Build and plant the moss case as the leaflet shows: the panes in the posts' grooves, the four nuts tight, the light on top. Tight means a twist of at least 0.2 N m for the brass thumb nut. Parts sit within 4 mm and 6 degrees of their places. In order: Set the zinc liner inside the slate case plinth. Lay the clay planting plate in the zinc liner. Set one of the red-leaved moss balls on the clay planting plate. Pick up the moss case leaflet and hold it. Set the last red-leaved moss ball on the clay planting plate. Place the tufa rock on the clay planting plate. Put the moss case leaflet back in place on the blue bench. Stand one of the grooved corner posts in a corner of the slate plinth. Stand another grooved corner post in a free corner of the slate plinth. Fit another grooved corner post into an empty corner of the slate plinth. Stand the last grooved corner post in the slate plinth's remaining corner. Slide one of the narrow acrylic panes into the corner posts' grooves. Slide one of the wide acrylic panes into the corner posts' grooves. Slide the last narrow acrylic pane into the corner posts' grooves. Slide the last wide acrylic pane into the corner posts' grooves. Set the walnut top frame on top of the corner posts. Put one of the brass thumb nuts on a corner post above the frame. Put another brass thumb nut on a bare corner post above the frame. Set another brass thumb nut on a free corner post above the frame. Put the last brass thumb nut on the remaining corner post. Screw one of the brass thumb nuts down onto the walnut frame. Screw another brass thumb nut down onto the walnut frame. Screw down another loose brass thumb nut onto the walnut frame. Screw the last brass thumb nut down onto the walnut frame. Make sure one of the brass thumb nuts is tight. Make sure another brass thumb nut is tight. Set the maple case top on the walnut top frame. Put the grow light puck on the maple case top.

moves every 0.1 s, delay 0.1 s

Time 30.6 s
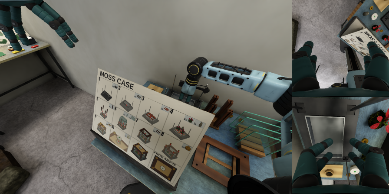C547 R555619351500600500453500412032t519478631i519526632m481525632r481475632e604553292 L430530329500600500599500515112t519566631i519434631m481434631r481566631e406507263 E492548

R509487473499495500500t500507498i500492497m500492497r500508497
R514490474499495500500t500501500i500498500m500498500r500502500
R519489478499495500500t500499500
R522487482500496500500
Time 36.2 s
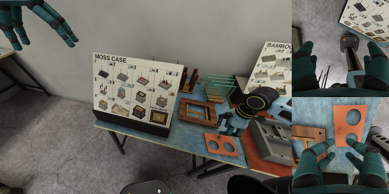C547 R594624308500600500485500401024t519480631i519520631m481520631r481480631e625554239 L430530329500600500599500515112t519566631i519434631m481434631r481566631e406507264 E492548

hold
hold
hold
hold
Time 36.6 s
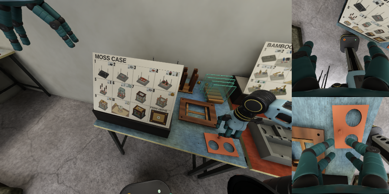C547 R594626308500600500485500401024t519480631i519520631m481520631r481480631e625554240 L430530329500600500599500515112t519566631i519434631m481434631r481566631e406507264 E492548

R500512500
R500525500
R500533500
R500534500
R500531499
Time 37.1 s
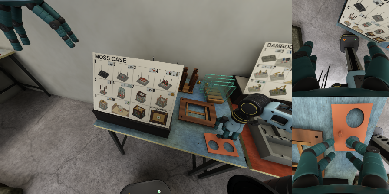C547 R594632308500600500484500401024t519480631i519520631m481520631r481480631e625554242 L430530329500600500599500515112t519566631i519434631m481434631r481566631e406507264 E492548

R500527499
R499517499
hold
R499502499
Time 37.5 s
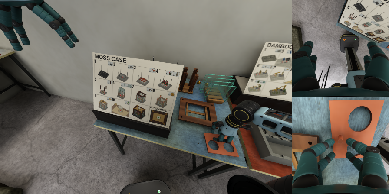C547 R594641308500600499484499401024t519480631i519520631m481520631r481480631e625555246 L430530329500600500599500515112t519566631i519434631m481434631r481566631e406507264 E492548

hold
hold
Rt500505500i500494500m500494500r500506500
hold
Rt500505500i500494500m500494500r500506500
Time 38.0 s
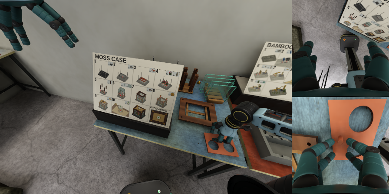C547 R594642308500600500484500401022t519481631i519519631m481519631r481481631e625555246 L430530329500600500599500515112t519566631i519434631m481434631r481566631e406507264 E492548

Rt500505500i500494500m500494500r500506500
Rt500505500i500494500m500494500r500506500
Rt500505500i500494500m500494500r500506500
Rt500500499i500499499m500494500r500506500
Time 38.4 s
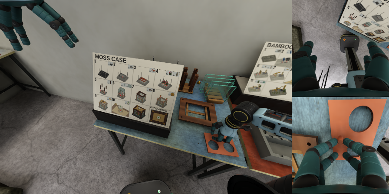C547 R594642308500600500484500401009t519487631i519513632m481512631r481488631e625555246 L430530329500600500599500515112t519566631i519434631m481434631r481566631e406507264 E492548

Rt500499500m500494500r500506500
Rt500510495i500483492m500487493r500513493
Rt500520490i500469483m500475483r500525483
Rt500527485i500461474m500466473r500534473
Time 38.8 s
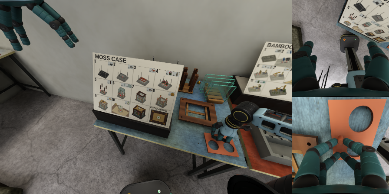C547 R594642308500600500484500401008t519488631i519512631m481506631r481494631e625555246 L430530329500600500599500515112t519566631i519434631m481434631r481566631e406507264 E492548

Ri500463474m500468475r500532475
Rt500525486
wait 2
R499486500
R498472502
R493457510
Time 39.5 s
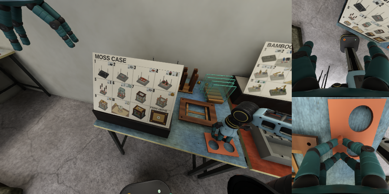C547 R594641308500600500484500401005t519490630i519510631m481505630r481495630e625554246 L430530329500600500599500515112t519566631i519434631m481434631r481566631e406507264 E492548

R488448518
R482447528
R478449536
R476452540
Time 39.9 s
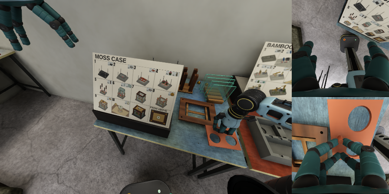C547 R591627313500600500484500401005t519490630i519510631m481505630r481495630e625554247 L430530329500600500599500515112t519566631i519434631m481434631r481566631e406507264 E492548

R475453542
R475453542
R475453542
R474454541e481488547
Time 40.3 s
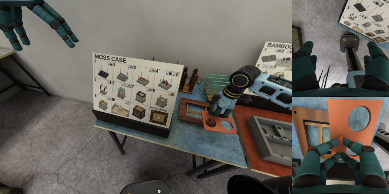C547 R584611327500600500484500401005t519490630i519511631m481505630r481495630e623553261 L430530329500600500599500515112t519566631i519434631m481434631r481566631e406507263 E492548

R474454541e478484546
R474455542501501499500
R474456544501503499500
R471465547501508500500
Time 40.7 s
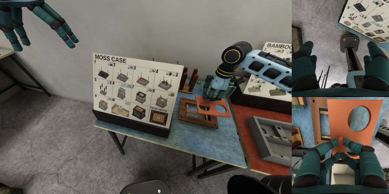C547 R576597341500600499484499401005t519490630i519511631m481505630r481495630e616549276 L430530329500600500599500515112t519566631i519434631m481434631r481566631e406507263 E492548

R469475551501515500500
R467486553501521500500
R467493554501524500500
R471498547501523500500
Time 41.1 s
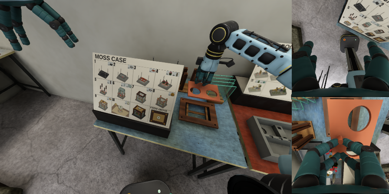C547 R566587357500600499471499404005t519490630i519511631m481505630r481495630e604545291 L430530329500600500599500515112t519566631i519434631m481434631r481566631e406507263 E492548

R477500538501520500500
R486500523
R493500511502507499500
hold
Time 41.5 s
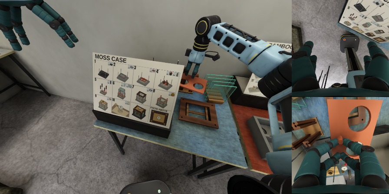C548 R558587371500600499451499413005t519490630i519511631m481505630r481495630e590543301 L430530329500600500599500515112t519566631i519434631m481434631r481566631e406507263 E492548

hold
hold
R500499499500500500500t500524487i500462473
hold
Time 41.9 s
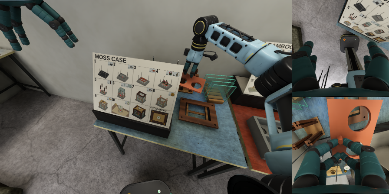C548 R558587372500600501449501414005t519490630i519511631m481505630r481495630e589543302 L430530329500600500599500515112t519566631i519434631m481434631r481566631e406507263 E492548

hold
hold
B502498502
B510494508
B521488516
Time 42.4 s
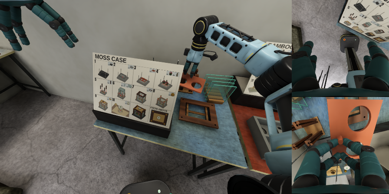C547 R558587372500600501449501414005t519490630i519511631m481505630r481495630e589544302 L430530329500600500599500515112t519566631i519434631m481434631r481566631e406507263 E492548

B531483524
B539478530
B546474535
B550472538
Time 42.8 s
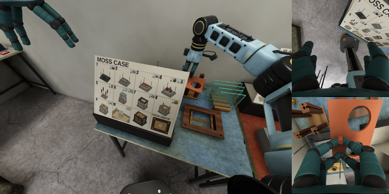C547 R558587373500600501449501414005t519490630i519511631m481505630r481495630e588544303 L430530329500600500599500515112t519566631i519434631m481434631r481566631e406507264 E492548

B551472539
B549473538
B544476535
B537480529
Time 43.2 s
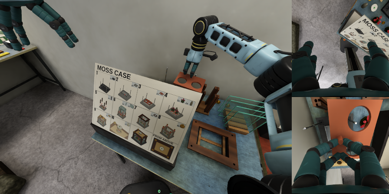C548 R558587372500600500449500414005t519490630i519511631m481505630r481495630e588544302 L430530329500600499599500515112t519566631i519434631m481434631r481566631e405507263 E492548

B528484522
B518489514
B508495506
hold
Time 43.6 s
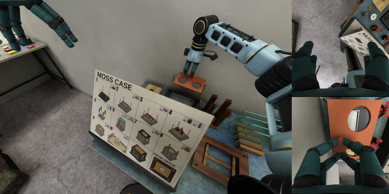C548 R558587371500600500449500414005t519490630i519511631m481505630r481495630e589543300 L430530328500600499599500515112t519566631i519434631m481434631r481566631e405507261 E492548

hold
hold
hold
hold
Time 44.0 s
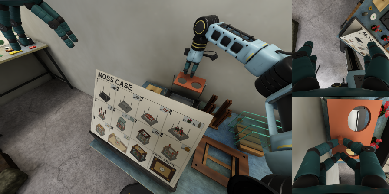C547 R558587372500600501449501414005t519490630i519511631m481505630r481495630e589544303 L430530328500600500599500515112t519566631i519434631m481434631r481566631e406507264 E492548

hold
hold
hold
hold
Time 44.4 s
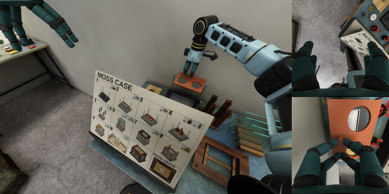C548 R558587372500600500449500414005t519490630i519511631m481505630r481495630e589543302 L430530329500600499599500515112t519566631i519434631m481434631r481566631e406507263 E492548

hold
hold
R499510498t500523488i500461472
R498522497
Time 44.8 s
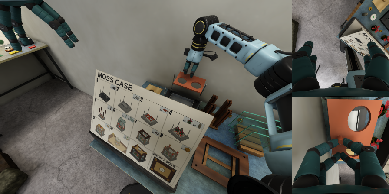C548 R558587372500600500449500414005t519490630i519511631m481505630r481495630e589544302 L430530329500600500599500515112t519566631i519434631m481434631r481566631e406507263 E492548

R498537496
R497547495
R494553493499500500500
R492555491
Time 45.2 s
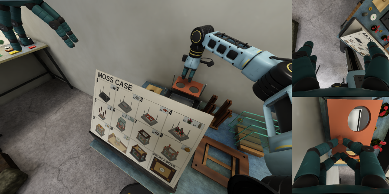C548 R557597372500600500449501414005t519490630i519510631m481505630r481495630e590548302 L430530329500600500599500515112t519566631i519434631m481434631r481566631e406507263 E492548

R492555491e500520500
R494554493499500501500e497520501
R496547495e495517502
R498537497
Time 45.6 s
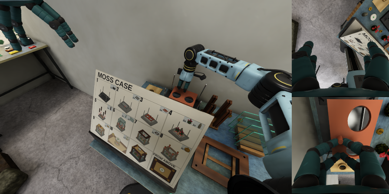C548 R555616370500600499449500414005t519490630i519510631m481505630r481495630e591555302 L430530329500600500599500515112t519566631i519434631m481434631r481566631e406507263 E492548

R499522498
hold
R500503498
hold
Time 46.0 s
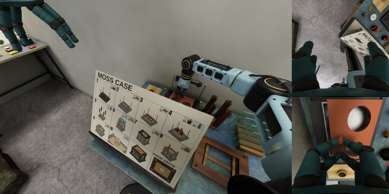C548 R554626369500600499449499414005t519490630i519510631m481505630r481495630e590559302 L430530329500600500599500515112t519566631i519434631m481434631r481566631e406507263 E492548

hold
hold
R500498500
R501499502501500500500
R502499504
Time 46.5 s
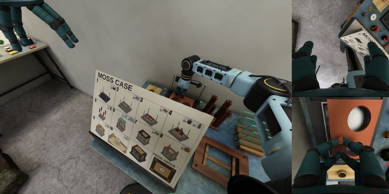C548 R555626369500600499448499414005t519490630i519510631m481505630r481495630e590559302 L430530329500600500599500515112t519566631i519434631m481434631r481566631e406507263 E492548

R502500505501500501500
R502500505502499501500
R502500505
R502501503
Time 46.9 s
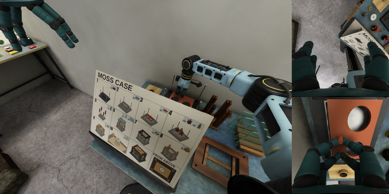C548 R555627371499600500449499414005t519490630i519510631m481505630r481495630e589559302 L430530329500600500599500515112t519566631i519434631m481434631r481566631e406507263 E492548

R501503501
R501504499
R501504498
R501504498
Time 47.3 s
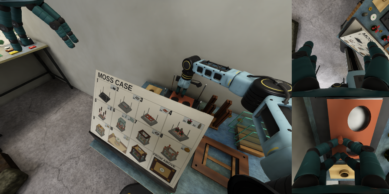C548 R556628372499600501449500414005t519490630i519510631m481505630r481495630e589560302 L430530329500600500599500515112t519566631i519434631m481434631r481566631e406507263 E492548

R500504498
R499504498
R498504498499500499500
R498504498498500498500
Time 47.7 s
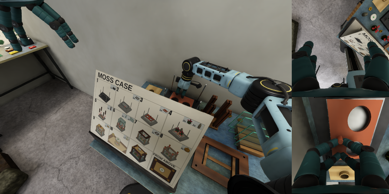C548 R556629372499600501449500414005t519490630i519510631m481505630r481495630e589561302 L430530329500600500599500515112t519566631i519434631m481434631r481566631e406507263 E492548

R498505498497500498500
R499505499497500499500
R500506500497500500500
R500506500497500501500
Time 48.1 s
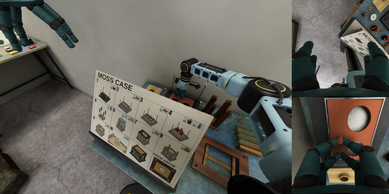C548 R556631372500600498449499414005t519490630i519510631m481505630r481495630e586561303 L430530329500600500599500515112t519566631i519434631m481434631r481566631e406507263 E492548

R500506500497500502500
R501506500497500502500
R501506500497500502500t500523488i500461471
R500506500497500501500
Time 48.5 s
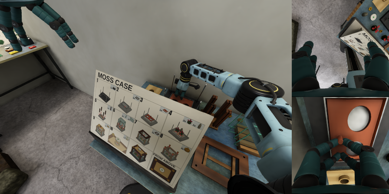C548 R556634372499600495449495414005t519490630i519510631m481505630r481495630e584563304 L430530329500600500599500515112t519566631i519434631m481434631r481566631e406507263 E492548

R501505499498500501500
R500503499
hold
hold
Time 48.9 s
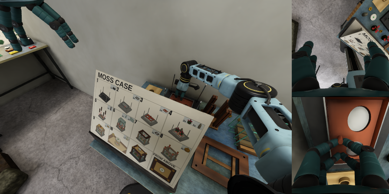C548 R556636372497600492449492414005t519490630i519510631m481505630r481495630e581564305 L430530329500600500599500515112t519566631i519434631m481434631r481566631e406507263 E492548

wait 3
R500500498t500514494i500474485m500479487r500521487
Rt500502499i500495498m500496498r500504498
Rt500498500i500502500m500502500r500498500
Rt500496500i500504500m500504500r500496500
Rt500496500i500504500m500504500r500496500
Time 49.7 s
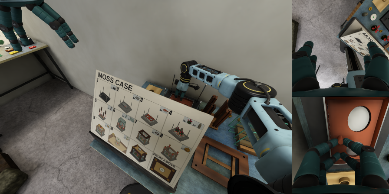C547 R556636373497600492449492414008t519488630i519512632m481506630r481494630e581564305 L430530329500600500599500515112t519566631i519434631m481434631r481566631e406507263 E492548

hold
Rt500499500m500505500r500495500
Rm500505500r500495500
hold
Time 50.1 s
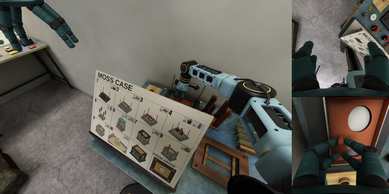C548 R556636372497600492449492414015t519485630i519516632m481511630r481489630e581564305 L430530329500600500599500515112t519566631i519434631m481434631r481566631e406507263 E492548

Rm500503501r500497501
Rt500500501
hold
Rm500501500r500499500
Rt500499500
R500498499t500497500i500502499m500503500r500497500
R500488499t500485500i500514499m500515500r500485500
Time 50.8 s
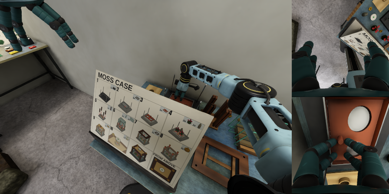C548 R556636373497600492449492414016t519484631i519516632m481516631r481485631e581564305 L430530329500600500599500515112t519566631i519434631m481434631r481566631e406507263 E492548

R499475498t500472500i500526500m500526500r500471500
R491462489500504500500t500468498r500468499
R480454476501508500500t500482499r500481499e522478494
R468458458502514499500t500497500r500495500e530478488
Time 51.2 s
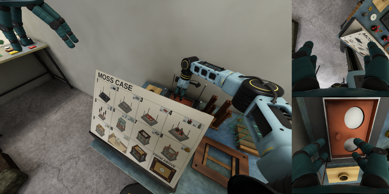C548 R554628371497600493448492415067t519455631i519538632m481538631r481458631e583562305 L430530329500600500599500515112t519566631i519434631m481434631r481566631e406507263 E492548

R461467441502519499500t500504501r500502500
R465480427502523499500
R475488418502526499500t500502500r500502500
R492489414502527499500
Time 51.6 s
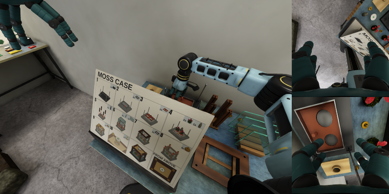C547 R543617354498600497431496428069t519457631i519542631m481542631r481457631e595555300 L430529329500600500599500515112t519566631i519434631m481434631r481566631e406507263 E492548

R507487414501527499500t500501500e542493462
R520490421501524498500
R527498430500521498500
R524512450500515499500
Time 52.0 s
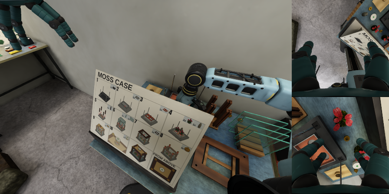C547 R545614328499600501413500450068t519458631i519542631m481542631r481457631e608554288 L430530329500600500599500515112t519566631i519434631m481434631r481566631e406507263 E492548

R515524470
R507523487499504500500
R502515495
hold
